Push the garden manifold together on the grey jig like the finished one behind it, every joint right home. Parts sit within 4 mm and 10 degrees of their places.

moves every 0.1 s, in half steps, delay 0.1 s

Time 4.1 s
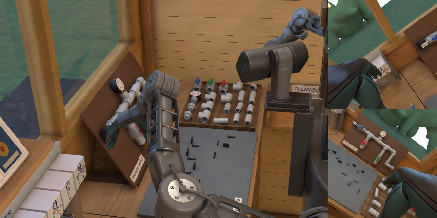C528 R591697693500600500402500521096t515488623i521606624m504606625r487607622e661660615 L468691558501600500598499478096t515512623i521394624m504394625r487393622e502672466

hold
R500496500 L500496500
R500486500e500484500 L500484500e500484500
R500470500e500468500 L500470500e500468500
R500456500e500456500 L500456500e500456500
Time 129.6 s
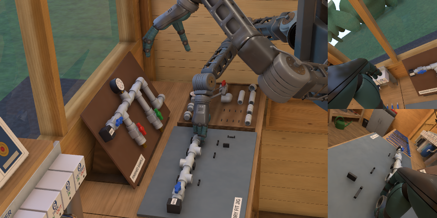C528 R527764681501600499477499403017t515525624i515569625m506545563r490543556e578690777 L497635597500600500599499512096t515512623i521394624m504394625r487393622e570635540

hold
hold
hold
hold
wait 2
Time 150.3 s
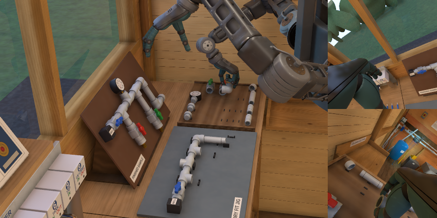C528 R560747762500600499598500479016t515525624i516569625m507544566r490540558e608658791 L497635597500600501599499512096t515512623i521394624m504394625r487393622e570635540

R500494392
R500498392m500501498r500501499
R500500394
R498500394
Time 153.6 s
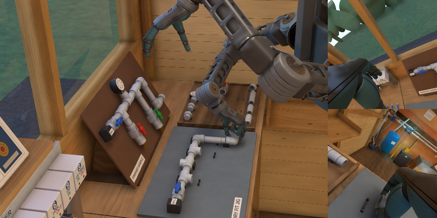C528 R558764682501600499598499479017t516525624i515569625m507545563r490543556e567700763 L497635597500600500599499512096t515512623i521394624m504394625r487393622e570635540

R488498503500498502500
R490500503
R490500503
R490500501
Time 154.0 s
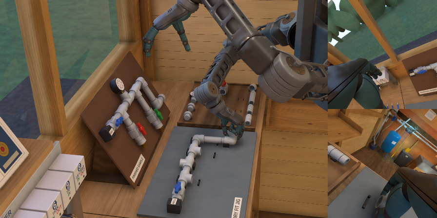C528 R556764682500600499598500480017t516525624i515568625m507545563r490543556e567700763 L497635597500600500599499512096t515512623i521394624m504394625r487393622e570635540

R490500503
R490500503
R492500502
hold
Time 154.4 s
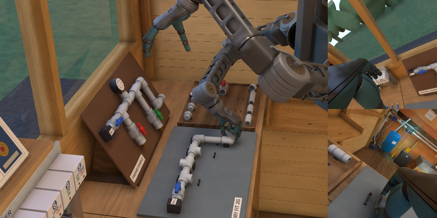C528 R553764683500600499598500480017t516525624i515568625m507545563r490543556e566700762 L497635597500600500599499512096t515512623i521394624m504394625r487393622e570635540

hold
Rt500515496
hold
hold
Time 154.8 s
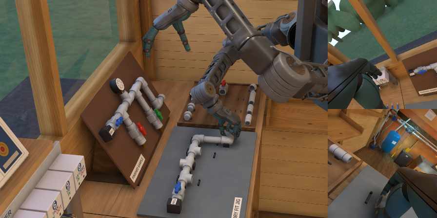C528 R553764683500600499598500480017t516525624i515568625m507545563r490543556e566700762 L497635597500600500599499512096t515512623i521394624m504394625r487393622e570635540

hold
Rt500511498i502489498
Rt500503500i500497500
Rt500499500i500501500
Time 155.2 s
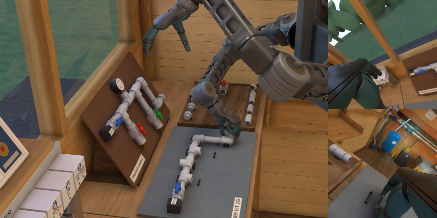C528 R553764683500600499598500480017t515525624i515569625m507545563r490543556e566700762 L497635597500600501599499512096t515512623i521394624m504394625r487393622e570635540

Rt500497500i500503500
Rt500495500i500505500m500500501
Rt500494500i500506500m500499505r500498505
Rt500496500i500504500m500500506r500499505
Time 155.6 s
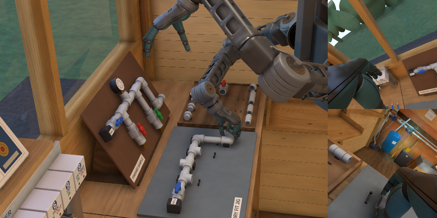C528 R553764683500600499598500480024t515520624i514573625m507545564r490543556e566700762 L497635597500600500599499512096t515512623i521394624m504394625r487393622e570635540

Rm500500506r500499506
Rm500500506r500499505
R500498500r500499505
R500494500m500499503
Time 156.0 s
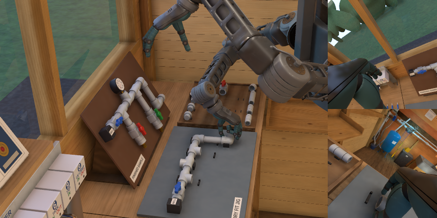C528 R553764683500600499598500480028t515518624i515576625m507544571r490541563e566700762 L497635597500600500599499512096t515512623i521394624m504394625r487393622e570635540

R500482500
R500466500
R502446504
R509432513
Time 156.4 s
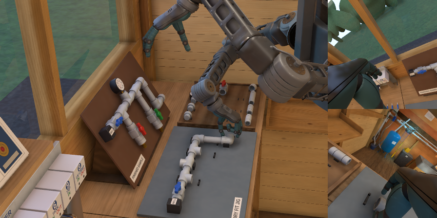C528 R553759683500600499598500480027t515517624i515576625m507543574r490540566e566698763 L497635597500600500599499512096t515512623i521394624m504394625r487393622e570635540

R524432539500502500500
R540444566
R553466587
R558486595
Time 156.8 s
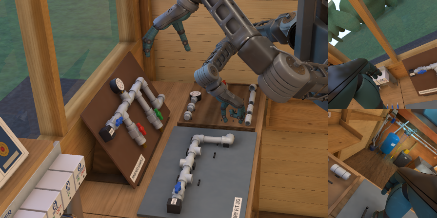C528 R558747690499600499598501479027t515517624i515576625m507543574r490540566e571691771 L497635597500600501599500512096t515512623i521394624m504394625r487393622e570635540

R562500596
R560508593500502498500
R549518579
R538528562
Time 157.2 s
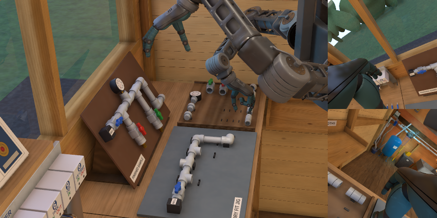C528 R570746710499600499598500479027t515517624i515576625m507543574r490540566e589678785 L497635597500600501599499512096t515512623i521394624m504394625r487393622e570635540

R524534539
R513534519
R502522506
hold
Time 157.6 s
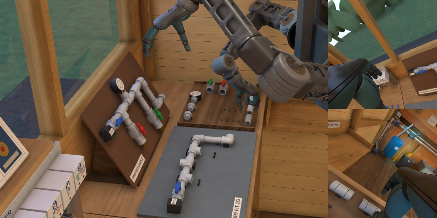C528 R575753719500600499598500478027t515517624i515576625m507543574r490540566e597672788 L497635597500600501599499512096t515512623i521394624m504394625r487393622e570635540

R500500500
hold
R500502500t500501500i500498500
R500512500t500505499i501494499
R500522500t500504500i500496500
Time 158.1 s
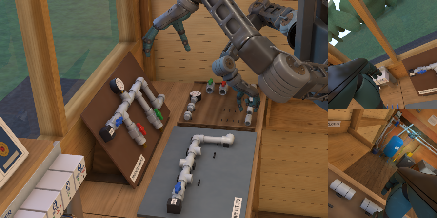C528 R575754719500600499598500478027t515518624i515576625m507543574r490540566e597672788 L497635597500600500599499512096t515512623i521394624m504394625r487393622e570635540

R500532500502498500500t501505499i501495499
R500536500t500499500i500501500
R500536500t500504499i500495499r500500499
R500530500t500498501i500501501r500499500
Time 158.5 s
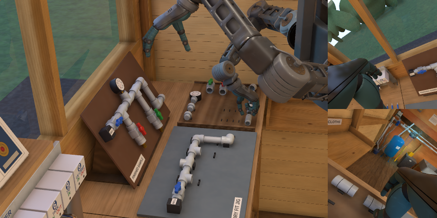C528 R575760719500600500598500479020t515522624i515571625m507543574r490540566e595675787 L497635597500600500599499512096t515512623i521394624m504394625r487393622e570635540

R500522502t500505500i500495500m500500499r500500499
R500514500t500499501i500503501m500500501r500500501
R500508500
Ri500503500
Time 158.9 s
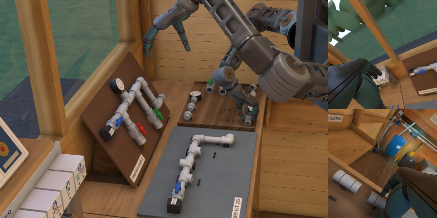C528 R575765719500600500598500479017t515524624i515569625m507543573r490540565e594678787 L497635597500600500599499512096t515512623i521394624m504394625r487393622e570635540

hold
hold
Rt500506500i500493500
Ri500490500
Rt500506500i500495500
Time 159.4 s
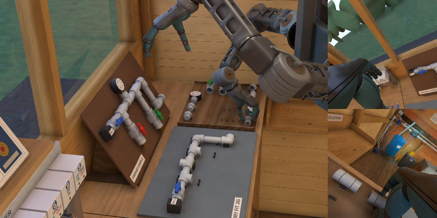C528 R575765719500600500598500479015t515525625i515568625m507543575r490540566e594678787 L497635597500600500599499512096t515512623i521394624m504394625r487393622e570635540

Rt500505500i500495500
Rt500504499i500496499m499500499
Rt500509497i501489497m500500497r500500497
Rt501514496i502484495
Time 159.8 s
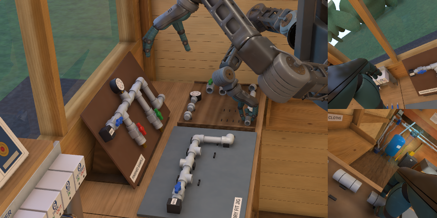C528 R575765719500600500598500479011t515528625i515564626m506543574r490540566e594678787 L497635597500600501599499512096t515512623i521394624m504394625r487393622e570635540

Rt501515495m500500497r500500497
R500498500t502516495i503484495m500500497r500500497
R500486500m500500497r500500497
R500470500m500500497r500500497
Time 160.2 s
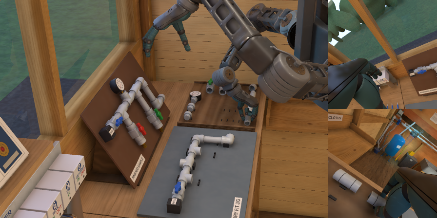C528 R575765719500600500598500479009t515529624i515563625m507543571r490540562e594678787 L497635597500600500599499512096t515512623i521394624m504394625r487393622e570635540

R500450500t501516496m500500497r500500497
R498438494
R486432475m500500497r500501497
R475434455
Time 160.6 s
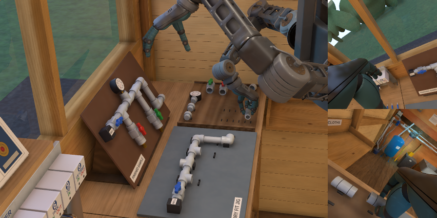C528 R575754718500600500598500479009t515529624i516563625m507543567r490540558e595674788 L497635597500600501599499512096t515512623i521394624m504394625r487393622e570635540

R466452434e447532479
R459478422m500501498r500501499
R455500417
R459518420498502498500
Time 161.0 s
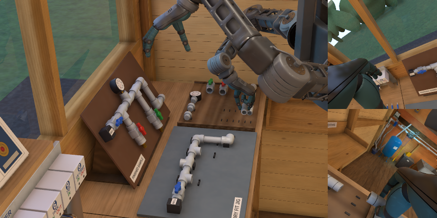C528 R569746707500600500598500479009t515529624i516563625m507544564r490542556e586680783 L497635597500600500599499512096t515512623i521394624m504394625r487393622e570635540

R468534438
R478544459
R489544479
R495534490t503516496m500501499r500501500
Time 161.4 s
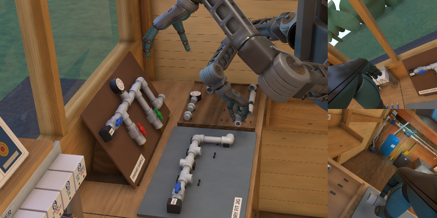C528 R562753693501600499598499478010t515529624i516563625m507544563r490542556e574692773 L497635597500600500599499512096t515512623i521394624m504394625r487393622e570635540

R498518498
R500506500
hold
hold
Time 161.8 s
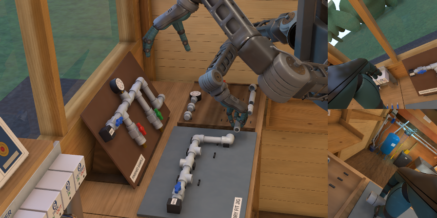C528 R561756692501600499598499478010t516529625i516563625m507545562r490543556e574693772 L497635597500600500599499512096t515512623i521394624m504394625r487393622e570635540

R492504500
R486510499
R480512499
R480514499
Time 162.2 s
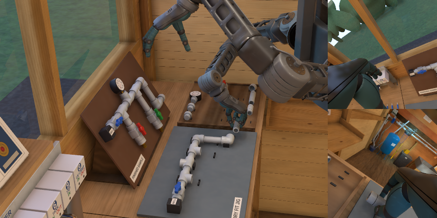C528 R560758692501600499598499478010t516529625i516563625m507545562r490543556e573694771 L497635597500600500599499512096t515512623i521394624m504394625r487393622e570635540

R480516499
R482518497500502502500
R486520499
R492518500
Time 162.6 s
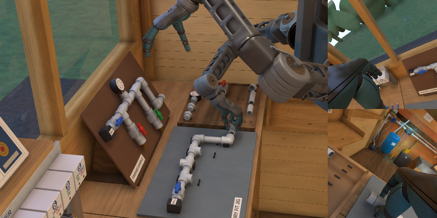C528 R556760692501600499598499478010t516529625i516563625m507545562r490543556e572695770 L497635597500600500599499512096t515512623i521394624m504394625r487393622e570635540

R498514500
R500510500
hold
hold
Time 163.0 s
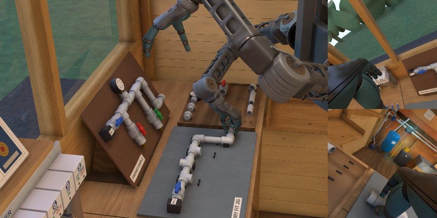C528 R555764692500600499597500477010t516529625i516563626m507545562r490543556e572696769 L497635597500600500599499512096t515512623i521394624m504394625r487393622e570635540

hold
R500500498
R498500492
R497498488
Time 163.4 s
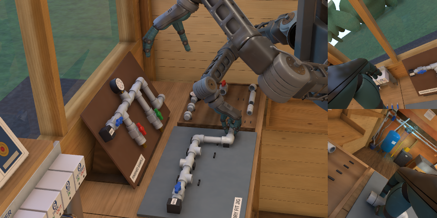C528 R555764692500600499597500477010t516529625i516563626m507545562r490543556e572697769 L497635597500600501599499512096t515512623i521394624m504394625r487393622e570635540

R497498488
R497500490
R497500488
R497500488
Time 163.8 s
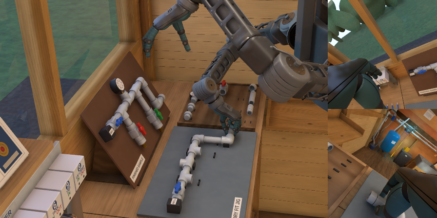C528 R555764689500600499597500477010t516529625i516563626m507545562r490543556e571698767 L497635597500600500599499512096t515512623i521394624m504394625r487393622e570635540

R497500488
R497500490
hold
R500500496
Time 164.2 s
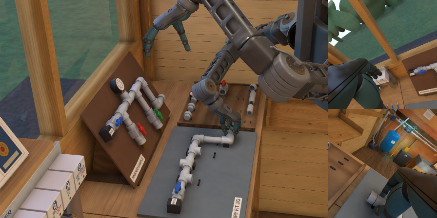C528 R554763687500600499597500477010t516529625i516563626m507545562r490543556e570699766 L497635597500600500599499512096t515512623i521394624m504394625r487393622e570635540

hold
hold
hold
Rt500513496i501487496
Rt500505499i500495499
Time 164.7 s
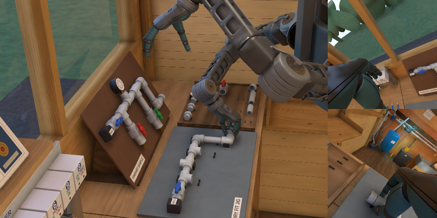C528 R554763687500600499597500477010t516529625i516563625m507545562r490543556e569699766 L497635597500600500599499512096t515512623i521394624m504394625r487393622e570635540

Rt500499500i500501500
Rt501497500i501503500
Rt501495500i501504500
Rt500488499i500513499m500499505r500498504
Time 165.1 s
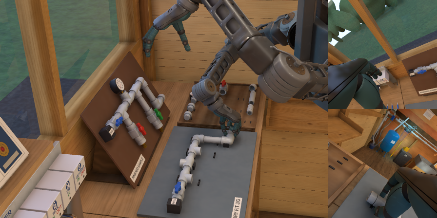C528 R554763687500600499597500477015t516526625i516566626m507545562r490543556e569699766 L497635597500600500599499512096t515512623i521394624m504394625r487393622e570635540

Rt499491500i499510500m500499506r500499505
Rm500500506r500499505
Rt499499500m500500506r500499505
Rm500499505r500499505
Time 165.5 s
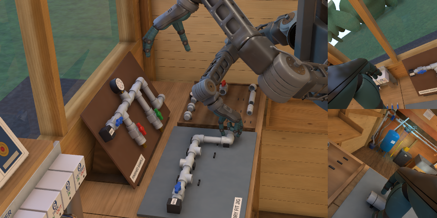C528 R554763687500600499597500477029t516517625i515576626m507544570r490541562e569699766 L497635597500600500599499512096t515512623i521394624m504394625r487393622e570635540

Rm499499504
hold
R500496500m500500501
R500484500
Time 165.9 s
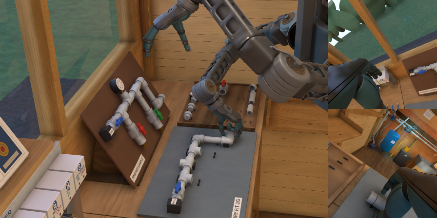C528 R554763687500600499597500477028t515517624i515576626m506543574r490541566e569699766 L497635597500600500599499512096t515512623i521394624m504394625r487393622e570635540

R500470500
R500450504e494476508
R503434510500502500500
R512432539500506500500
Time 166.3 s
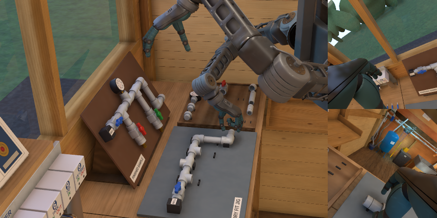C528 R554756687500600499597500477028t515517624i515576626m506543574r490541566e569696767 L497635597500600500599499512096t515512623i521394624m504394625r487393622e570635540

R524444571500508498500
R534466594500508498500
R534484602500508500500
R536496606500508500500
